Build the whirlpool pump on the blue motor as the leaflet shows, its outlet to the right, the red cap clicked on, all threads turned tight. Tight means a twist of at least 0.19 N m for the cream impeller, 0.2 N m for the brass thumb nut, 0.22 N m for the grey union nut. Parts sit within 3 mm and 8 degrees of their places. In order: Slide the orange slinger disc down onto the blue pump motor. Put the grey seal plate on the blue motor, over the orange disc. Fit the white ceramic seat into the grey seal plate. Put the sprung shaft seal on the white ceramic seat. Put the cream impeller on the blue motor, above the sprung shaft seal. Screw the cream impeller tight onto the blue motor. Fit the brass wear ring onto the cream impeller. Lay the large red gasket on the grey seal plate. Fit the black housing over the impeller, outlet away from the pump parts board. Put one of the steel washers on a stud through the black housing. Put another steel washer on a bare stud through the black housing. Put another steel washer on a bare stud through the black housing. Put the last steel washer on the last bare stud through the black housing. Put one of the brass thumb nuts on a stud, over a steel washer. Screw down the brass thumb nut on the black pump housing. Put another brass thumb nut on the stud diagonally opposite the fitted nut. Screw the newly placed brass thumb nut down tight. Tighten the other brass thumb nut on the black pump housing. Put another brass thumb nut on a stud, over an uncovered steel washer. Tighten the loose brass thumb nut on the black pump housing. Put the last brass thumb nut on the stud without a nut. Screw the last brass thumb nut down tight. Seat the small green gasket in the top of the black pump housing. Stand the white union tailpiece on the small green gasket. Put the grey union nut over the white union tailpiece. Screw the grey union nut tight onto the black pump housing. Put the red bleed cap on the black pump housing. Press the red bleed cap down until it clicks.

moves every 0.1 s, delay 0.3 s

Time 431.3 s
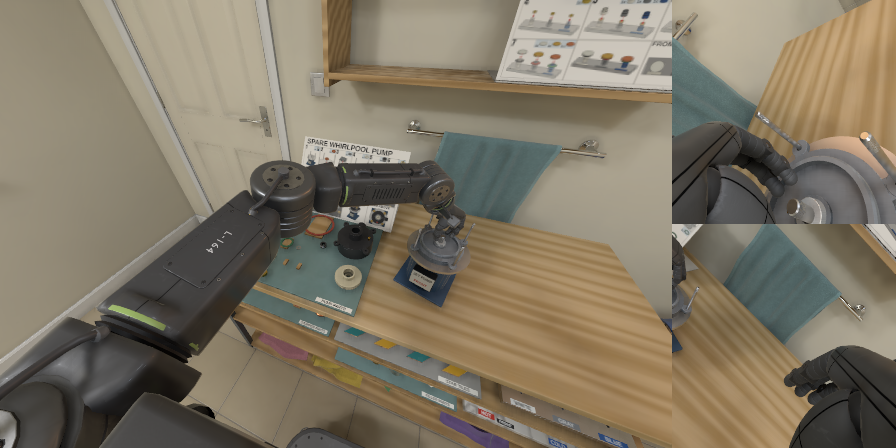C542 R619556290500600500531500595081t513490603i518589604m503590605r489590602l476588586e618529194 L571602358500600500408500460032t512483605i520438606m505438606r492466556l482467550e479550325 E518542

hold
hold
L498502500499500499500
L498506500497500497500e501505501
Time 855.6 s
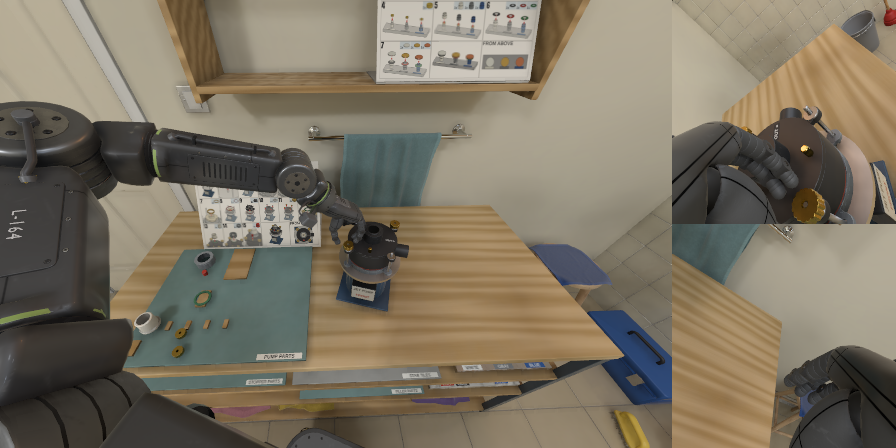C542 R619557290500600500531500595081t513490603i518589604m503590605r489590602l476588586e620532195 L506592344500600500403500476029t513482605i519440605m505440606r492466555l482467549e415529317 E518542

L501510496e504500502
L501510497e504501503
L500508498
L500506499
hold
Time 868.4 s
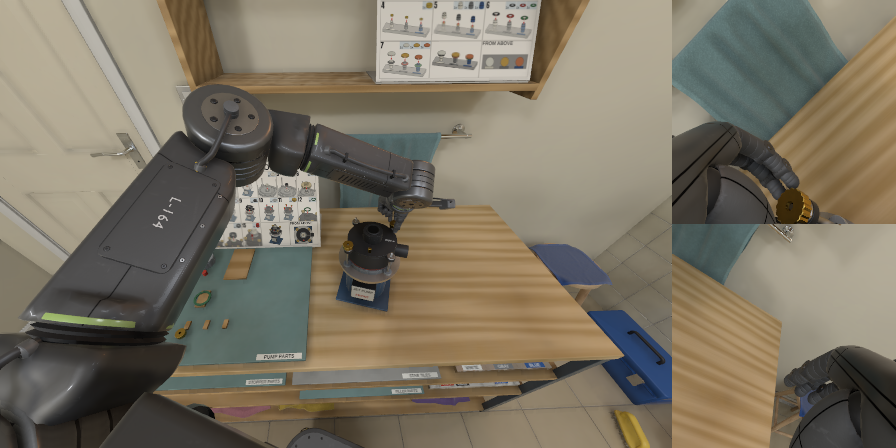C542 R619557290500600500531500595081t513490603i518589604m503590605r489590602l476588586e620532195 L538597362500600500501500400026t512480605i520442605m506442605r492466556l483467550e467527323 E518542

hold
hold
L499499499t500498500i500501500m500501500
Lt500494500i500505500m500505500
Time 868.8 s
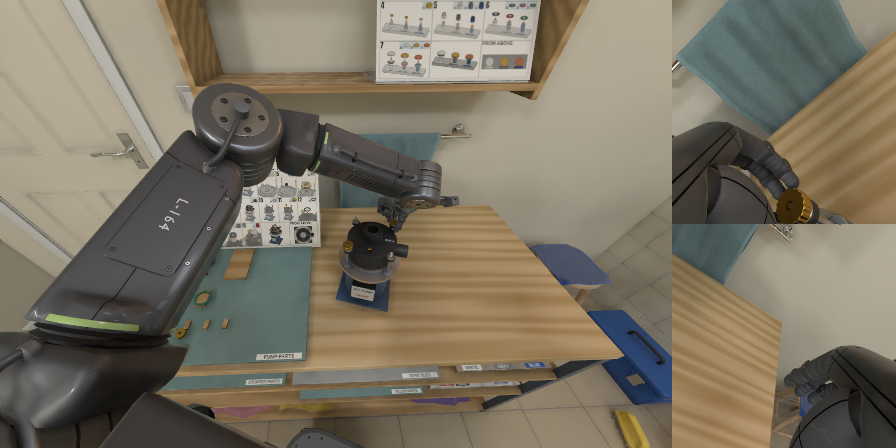C542 R619557290500600500531500595081t513490603i518589604m503590605r489590602l476588586e620532195 L538596362500600500510500400025t513480605i520442605m506442605r492466556l483467550e469526323 E518542

hold
Lt500498500i500501500m500501500
Lt501488496i499504498m499503498r500500499l500500499
Lt502478492i499509497m499508496r500500497l500500498
Lt503474490i499511496m499510496
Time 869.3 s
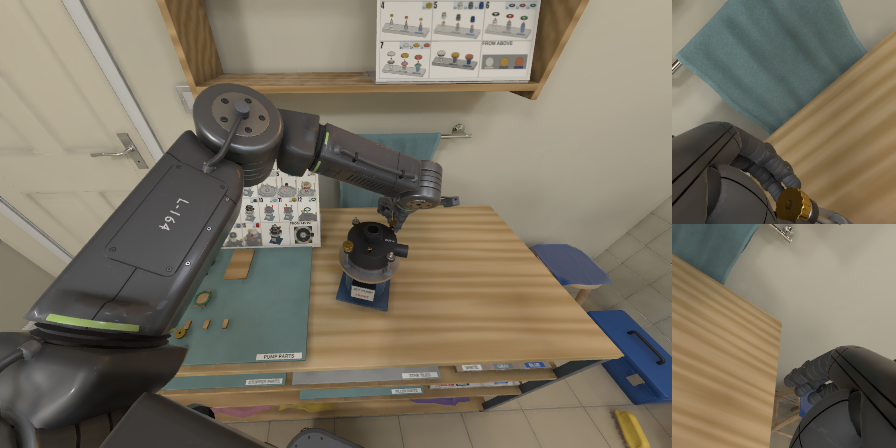C542 R619557290500600500531500595081t513490603i518589604m503590605r489590602l476588586e620532195 L538596362500600500510500400021t512478605i520445606m506445605r492466556l483467550e469526323 E518542

L498499500500508500500t504470486i498514495m500512495l501500498
L499499500500520500500t505469485i498515494m500512494r500500498l501500498
L499499500500538500500t505468485i497516494m500513494r500500498e466509510
L499499500500555499500t504470487m499512495r500500498l500500498
L499499500500567499500t504472488i498515495r500500498l500500498
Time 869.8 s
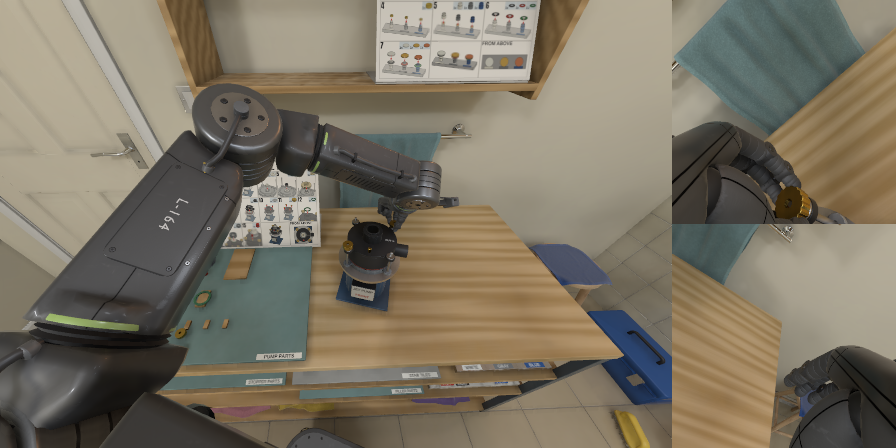C542 R619557290500600500531500595081t513490603i518589604m503590605r489590602l476588586e620532195 L538597362500600500506500400016t512475604i520446605m505447604r492466553l483467548e469526323 E518542

L499499500500573499500t503475489i499513496m500509496r500500498
L499499500500575499500t502477491i499511496m501507497r500500498l500500498
L499499500500574498500t501481493i498510497m501506498r500500498
L499499499501574498500t501483494m500506498r500499498l500499499
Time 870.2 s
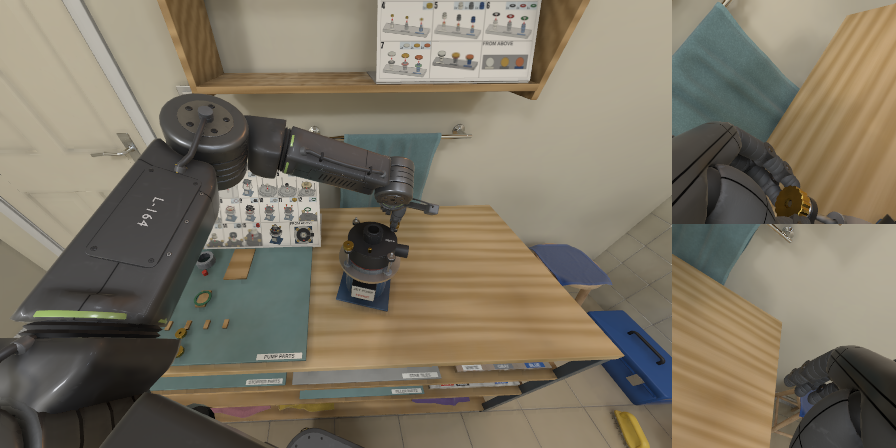C542 R619557290500600500531500595081t513490603i518589604m503590605r489590602l476588586e620532195 L538597362499600499453498412016t513475604i520446605m504448604r492466551l483467545e458529326 E518542

L499499499500575497500l500499499
L499499499500576498500e529545505
L499500499499577498500t500482493i499512496m500507497r499499499l500499499e551533500
L499499498498564497500t500479492i499514496m500508497
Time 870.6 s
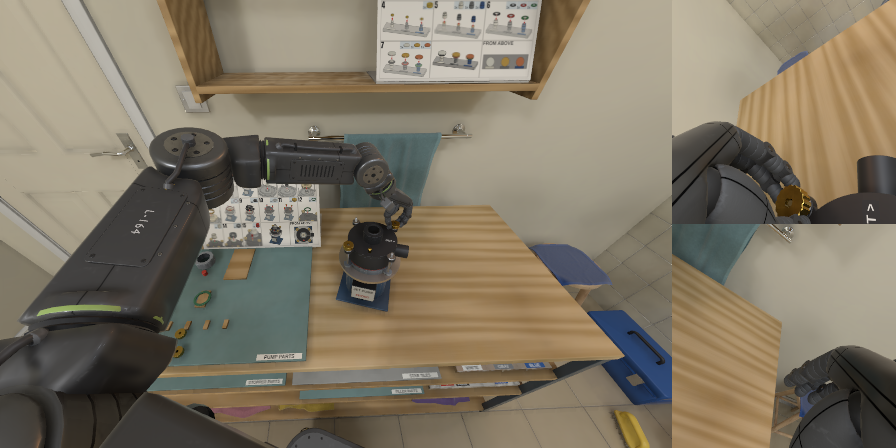C542 R619557290500600500531500595081t513490603i518589604m503590605r489590602l476588586e620532195 L538596362497600499405497470016t513475604i519445605m505447604r492466548l482466544e448540329 E518542

L499499497499542497500t499477491i498515495m500509496
L499499497499521497500t500476490i498516495m500510496r500499499
L498499497i498515495
L498499497500503500500i498514495m500509496
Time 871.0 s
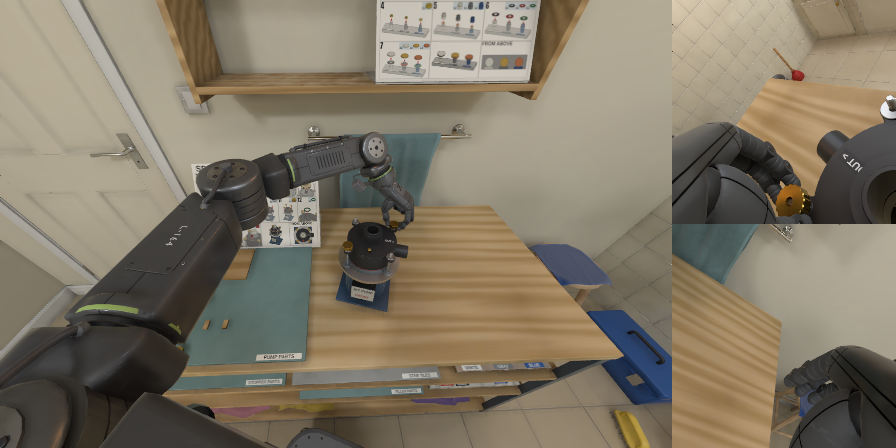C542 R619557290500600500531500595081t513490603i518589604m503590605r489590602l476588586e620532195 L537597362498600500410499543016t514474604i520445605m505447604r491465547l482465543e458552330 E518542

Lt501477491
Lt501479492i498512496m500508497
L498499498500500500500t501480493
hold
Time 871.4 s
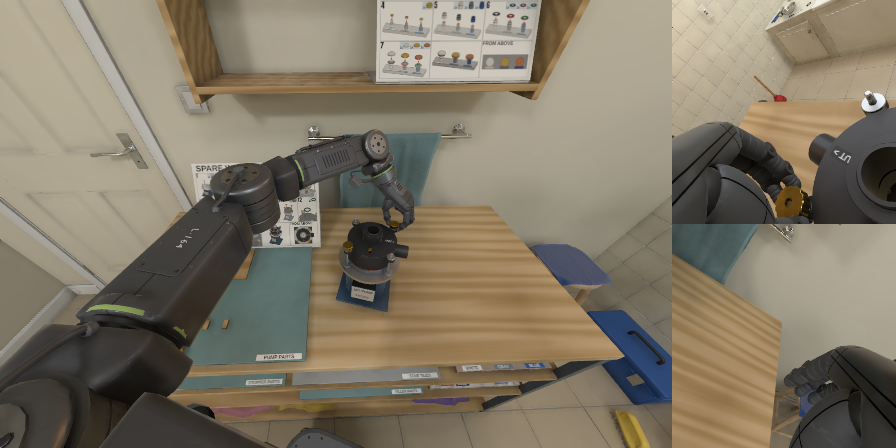C542 R619557290500600500531500595081t513490603i518589604m503590605r489590602l476588586e620532194 L538597362500600499415501553016t512475604i520446605m505447604r491464547l482465543e463553329 E518542

hold
hold
hold
Lt501488496i499506498m500504498
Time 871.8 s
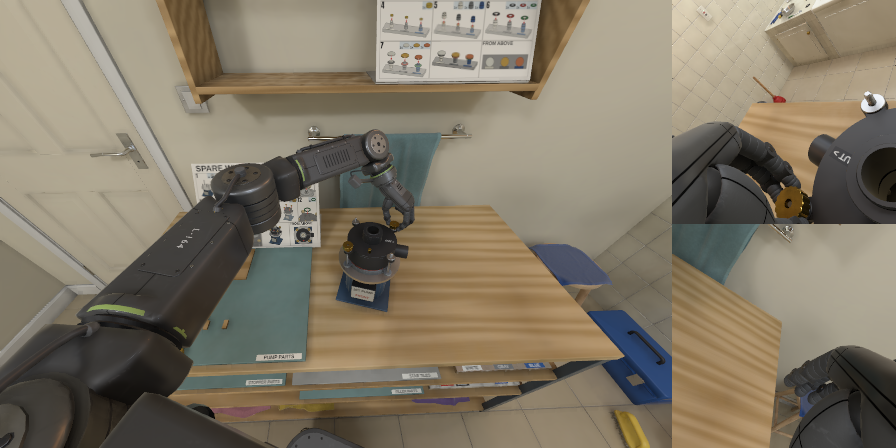C542 R619557290500600500531500595081t513490603i518589604m503590605r489590602l476588586e620532194 L538597361500600499416501554016t512475604i520446605m505447604r491464547l482465543e463553329 E518542

Lt500499500i500501500m500501500
Lt500501500i500499500m500499500
Lt500501500i500498500m500498500
Lt500501500i500498500m500498500
Lt500502500i500497500m500498500
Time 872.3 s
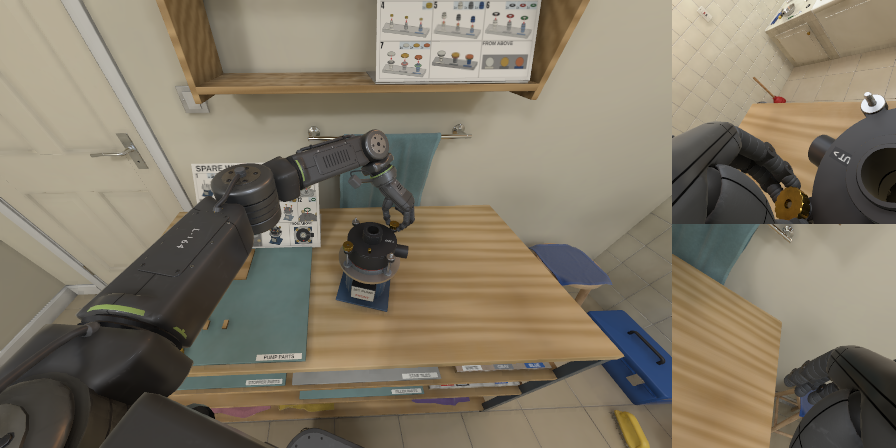C542 R619557290500600500531500595081t513490603i518589604m503590605r489590602l476588586e620532194 L538597361500600498416501554018t511476604i520445605m505446605r491464547l482465543e463553329 E518542

Li500499500m500498500
hold
L499499499501494500500t501502500r500500501l500500501
L499499500501481501500t501501500r500500503l500501503
L499499500501465501500r500503504
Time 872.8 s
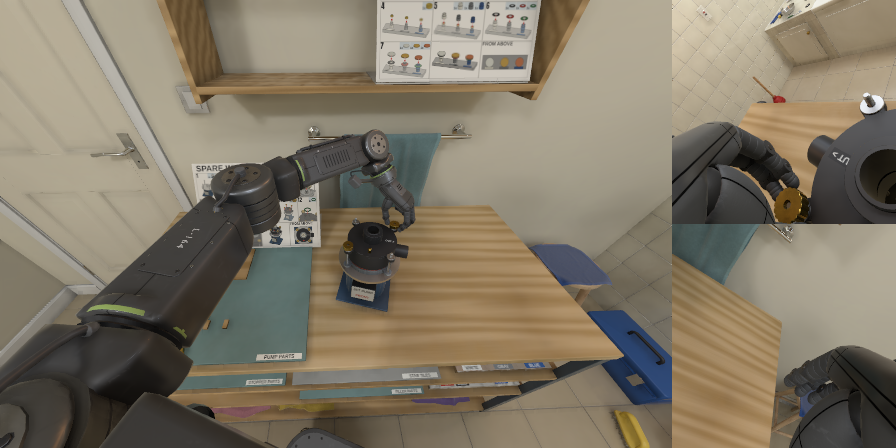C542 R619557290500600500531500595081t513490603i518589604m503590605r489590602l476588586e620532195 L538597362500600499416501554024t511479605i520442605m505443605r491464547l482465543e463553329 E518542

L499499500501450500500i500499500r500502505l501501505e456484502
L499499499501440499500r500501502l500500503
L499499498500434498500r500500502l500500503e468458496
L499499497500432498500r500500502
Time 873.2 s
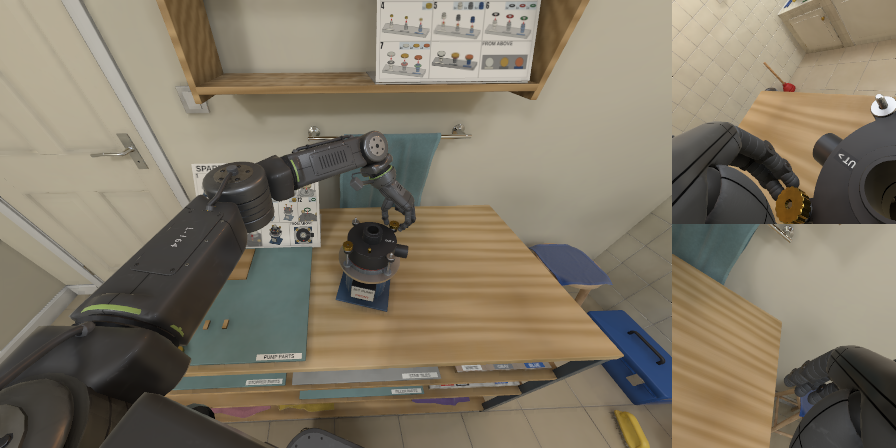C542 R619557290500600500531500595081t513490603i518589604m503590605r489590602l476588586e620532195 L538597362499600500408499540025t512480605i520443605m505443605r492465549l482466545e459553329 E518542

L499499497500431498500
L499498498500431498500t501499500r500500502
L499498500501430498500r500500502l500500501
L499498501502430498500
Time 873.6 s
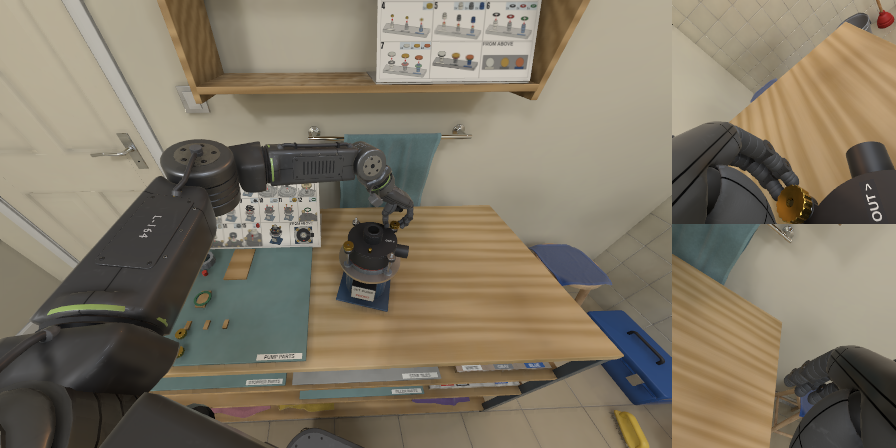C542 R619557290500600500531500595081t513490603i518589604m503590605r489590602l476588586e620533195 L538597362498600500403498475026t512480605i520442605m505442605r492466553l482466548e448542329 E518542

L499498501502430499500
L499497501503439499500l501501501e542500495
L499497500502458500500
hold
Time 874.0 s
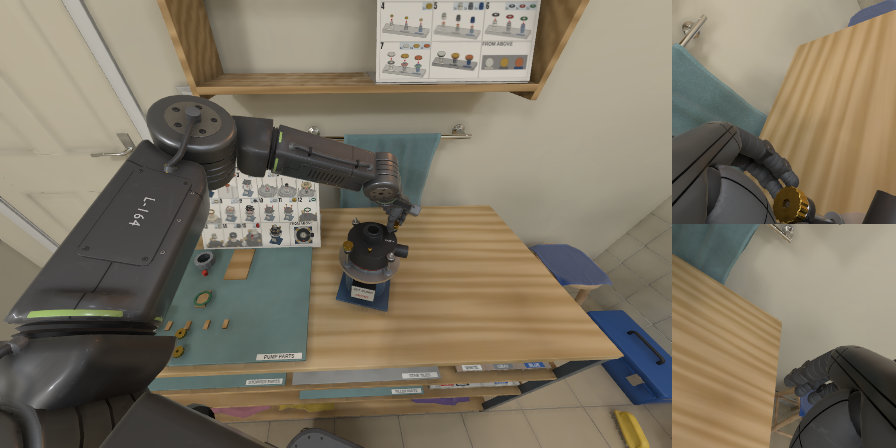C542 R619557290500600500531500595081t513490603i518589604m503590605r489590602l476588586e620532195 L538597362499600498444498417025t513479605i520442605m505442605r492467555l482466549e455529326 E518542

hold
hold
hold
hold
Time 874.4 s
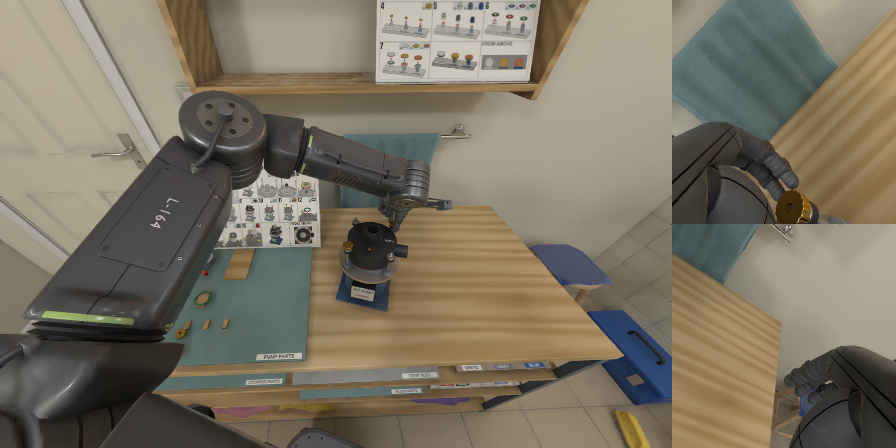C542 R619557290500600500531500595081t513490603i518589604m503590605r489590602l476588586e620532195 L538597362501600499493500400025t513480605i520442605m505442605r492467555l482467550e464529325 E518542

hold
Lt500494500i500504500m500504501
hold
Lt500499500i500504500m500504500
Lt500495499i500501500m500501499
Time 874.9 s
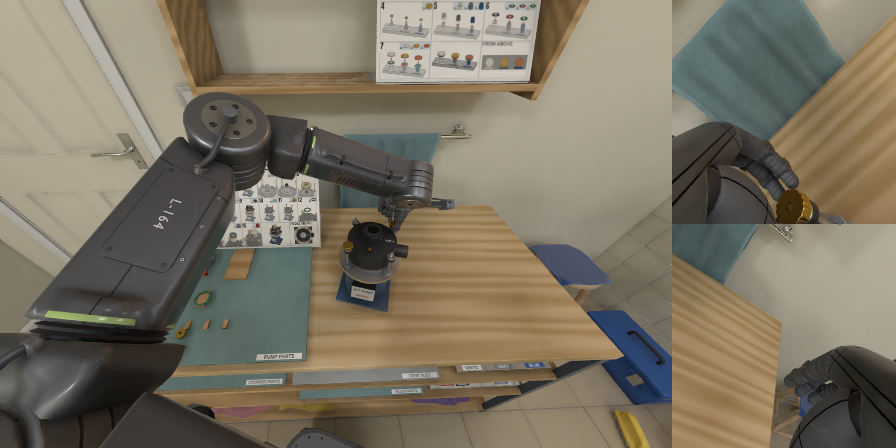C542 R619557290500600500531500595081t513490603i518589604m503590605r489590602l476588586e620532195 L538597362500600500496500400025t513480605i520442605m505442605r492467555l482467550e465529325 E518542

Lt501485495i499505498m500505497r500499498l500500498
Lt502475491i499509497m500510496r500500497
L499499500501505500500t504468486i498513495m500513494
L498499500501516500500t504466484i498514495m499515493r500500498l501500498
L498499501500528500500t504467484r500500498
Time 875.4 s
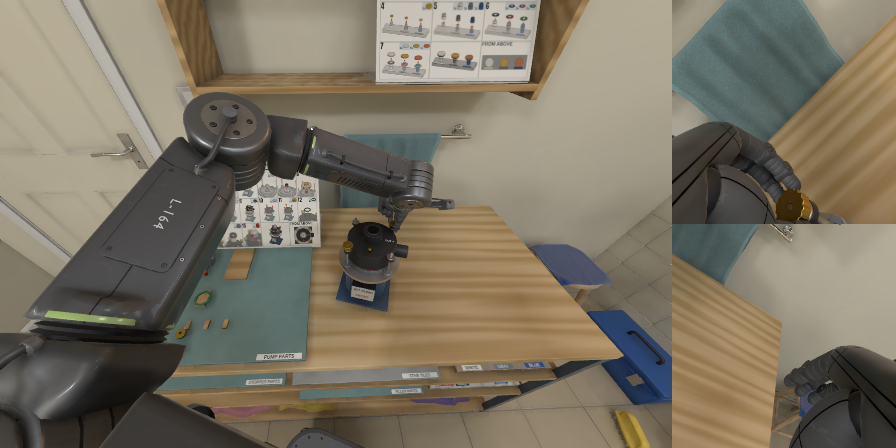C542 R619557290500600500531500595081t513490603i518589604m503590605r489590602l476588586e620532195 L538597362500600499495500400019t513478605i520446605m505446605r492466555l482467550e465529325 E518542

L498499501500539500500t503469485i498513495m499514493r500500498l501500498
L498499501500546500500t501471487i499512496m500512494r500500498l500500498e468508506
L498499501500549499500t499474488i499511496m501510495r500500498
L499499501500551499500t497476490i499510496m501509496r500500498l500500498
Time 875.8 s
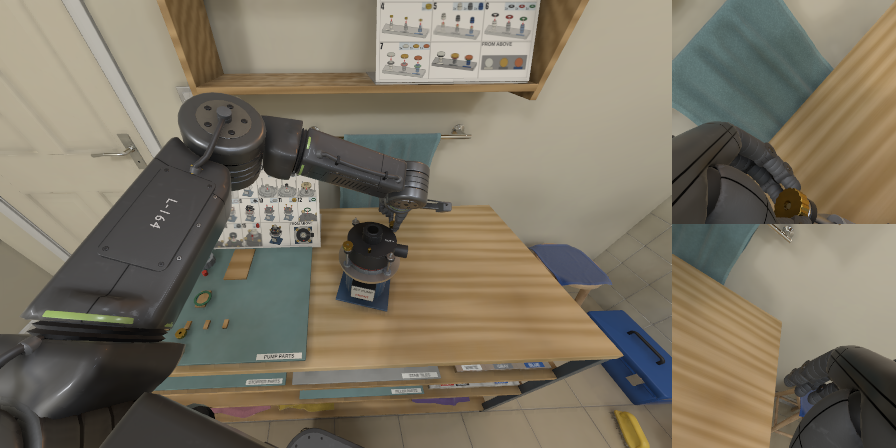C542 R619557290500600500531500595081t513490603i518589604m503590605r489590602l476588586e620532195 L538597362500600500483500401016t514475604i519447604m504447605r492466552l483467547e462529325 E518542

L499499501500551499500t497478491i499509497m501508497r500500498
L499499500500551499500t496479492i499508497m500507497r500499498l500499498
L499499500500551499500t496479492
L499499500500551498500t496480493
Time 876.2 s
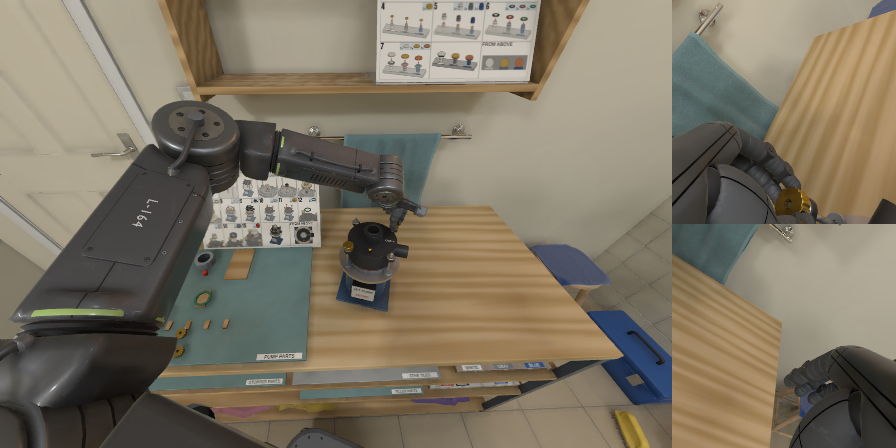C542 R619557290500600500531500595081t513490603i518589604m503590605r489590602l476588586e620532195 L538597362499600499439499421016t516475604i520447604m505447604r492467550l482467545e453532327 E518542

L499499501500552498500t496479492m500509496r500499499l500499499e503535505
L499499501500552498500t497476491i498510497m500510496
L499499500500552498500t497475490i498511497
L499499500500552498500t497474489m500511495r499499499l500499500
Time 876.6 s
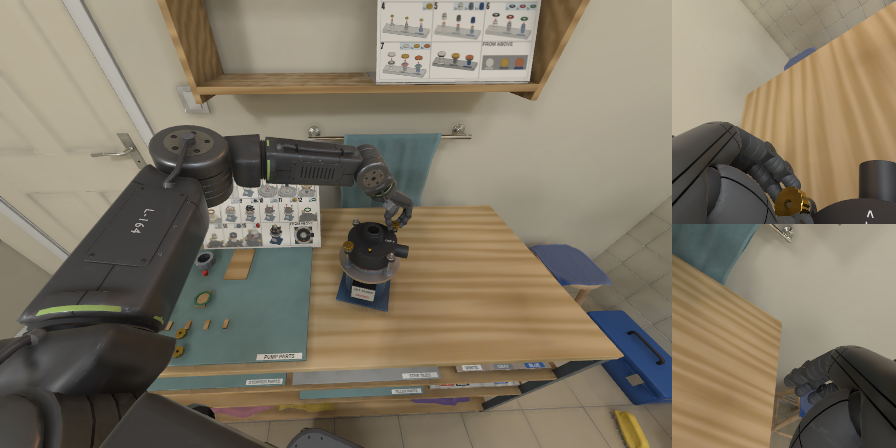C542 R619557290500600500531500595081t513490603i518589604m503590605r489590602l476588586e620533195 L538597362498600499407498463016t515475604i520446604m505447604r492466548l482466544e448541329 E518542

L499499500499552498500t496475489i499512496
Re500499501 L499499499499545498500t495476490m500510496e545510496
L499499499499531499500t495477491i499511496r500499500
L499499499500517499500t494478491
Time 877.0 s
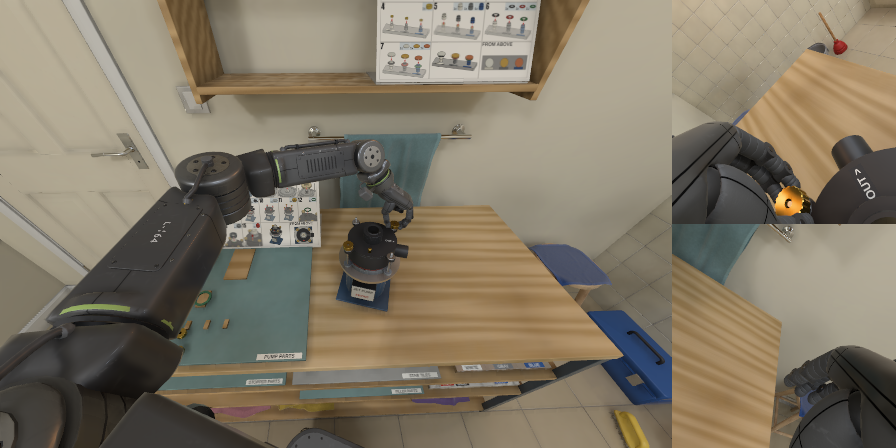C542 R619557290500600500531500595081t513490603i518589604m503590605r489590602l476588586e620533195 L538597362499600500401499516016t516475604i519446605m505447605r492465547l482465543e453550330 E518542

hold
Lt494480492i498509497m500509496
hold
Lt494481492
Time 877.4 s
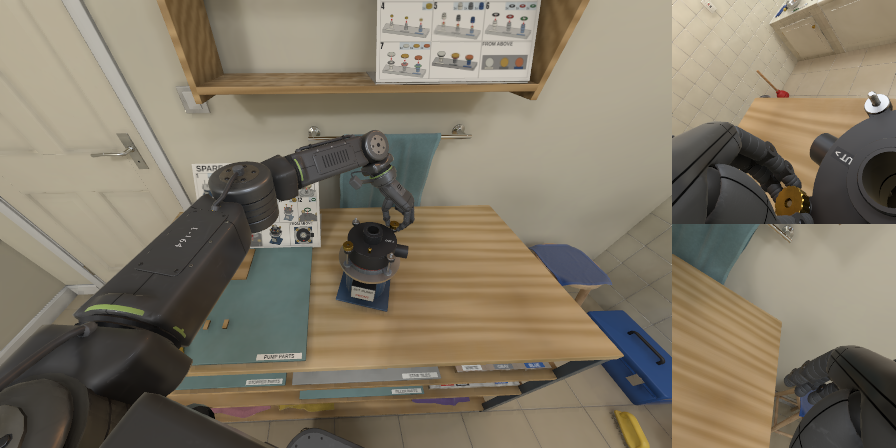C542 R619557290500600500531500595081t513490603i518589604m503590605r489590602l476588586e620532195 L538597362500600499414500552016t515475604i520446605m505446605r491464547l482465543e463553329 E518542

Lt496489496i499505498m500505498
Lt500499500i500501500m500501500
Lt500501500i500499500m500499500
Lt500501500i500499500m500498500
Lt499501500i500498500m500498500
Lt499501500i500498500m500498500
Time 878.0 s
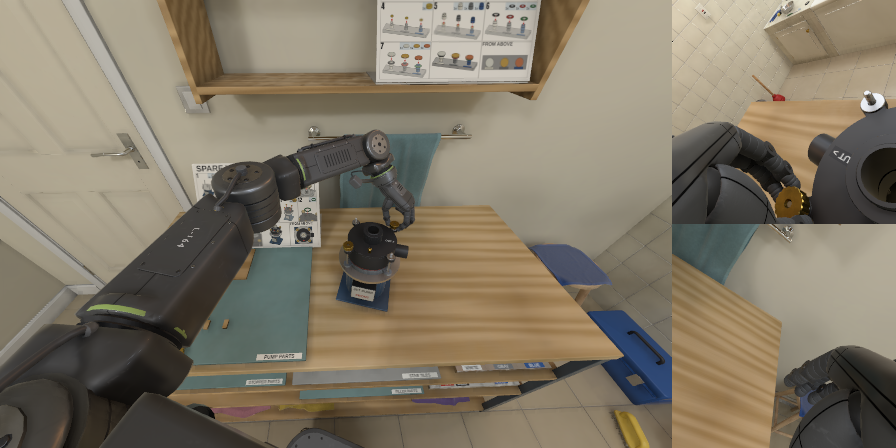C542 R619557290500600500531500595081t513490603i518589604m503590605r489590602l476588586e620532195 L538597362500600499415500553018t515476604i520445605m506446605r491464547l482465543e464553329 E518542

L498499499500494500500t499501500
L499499499500481500500
L498499499500465500500i500501500
L498499499501451500500t499501500i500501500r500500501l500500501e456481502
